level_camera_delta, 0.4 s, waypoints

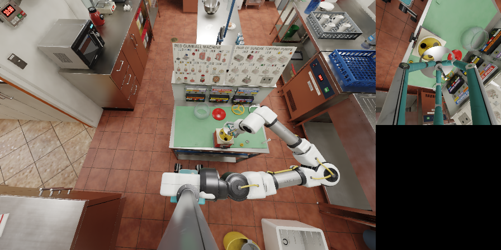R 303 818 333, 1 95 31, 3 -31 95, 19, tips 0 -15 199, 13 8 199, -14 9 200. Base. Camera 2027, 0 92 40, 100 1 0

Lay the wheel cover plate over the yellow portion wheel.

R500573500500500499485t500507498i490496497m511493496 B500500500
